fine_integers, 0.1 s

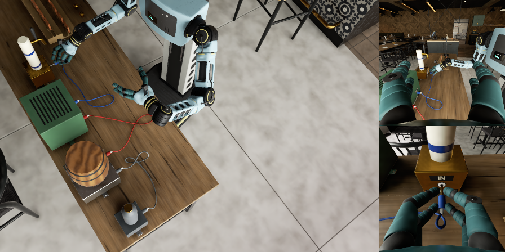R 513 -359 70, 78 -22 -58, -27 -96 0, 5, tips 19 -11 131, 19 10 131, -19 13 132, -19 -13 132. L 472 142 406, -15 -99 -7, -99 15 -2, 112, tips 19 66 131, 19 -66 131, -19 -66 131, -19 66 131. Base. Camera 978 706 1683, -37 -17 -91, -64 76 12
51324,-35879,6961,26596,-3634,13682,503,1897,-1075,13116,1857,1049,13101,-1857,1319,13190,-1857,-1323,13196,47230,14173,40556,11339,-13434,10783,11170,1858,6611,13103,1857,-6615,13100,-1857,-6615,13100,-1857,6615,13100,0,0,0

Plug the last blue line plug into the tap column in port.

52070,-36116,7005,26591,-3636,13686,529,1896,-1140,13099,1857,1112,13089,-1857,-1983,11289,-1857,1975,11297,47220,14187,40560,11326,-13421,10788,11170,1858,6612,13103,1857,-6616,13100,-1857,-6616,13100,-1857,6616,13100,-1,5,0
